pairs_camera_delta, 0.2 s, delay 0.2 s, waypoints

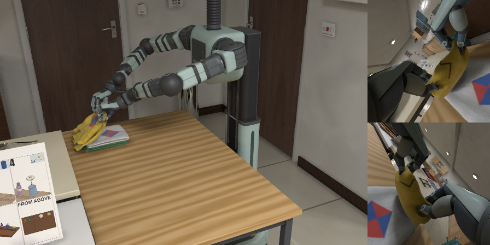R -414 -53 1839, -24 97 5, -57 -10 -82, 4, tips 15 28 105, 18 45 106, 3 42 105, -10 38 102. L -374 -16 1751, -40 85 35, 91 35 20, 3, tips 14 -27 105, 18 -43 106, 4 -43 107, -10 -39 102. Base. Camera 832, -3 -91 -41

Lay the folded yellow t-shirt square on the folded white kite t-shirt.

R: position x=+13 y=+11 z=+12 rotation rx=+0.5 ry=+0.0 rz=-0.8 grip=-4 thumb thumb_x=+3 thumb_y=+37 thumb_z=-21 index index_x=-3 index_y=-25 index_z=-13 middle middle_x=+1 middle_y=-11 middle_z=-6 ring ring_x=+1 ring_y=-4 ring_z=-2 | L: position x=+14 y=+11 z=+12 rotation rx=+0.3 ry=-0.1 rz=-0.6 grip=-3 thumb thumb_x=+4 thumb_y=-37 thumb_z=-20 index index_x=-3 index_y=+25 index_z=-13 middle middle_x=+1 middle_y=+14 middle_z=-9 ring ring_x=-1 ring_y=-1 ring_z=+0 | base forward=+0 left=+0 turn_left=+0.0
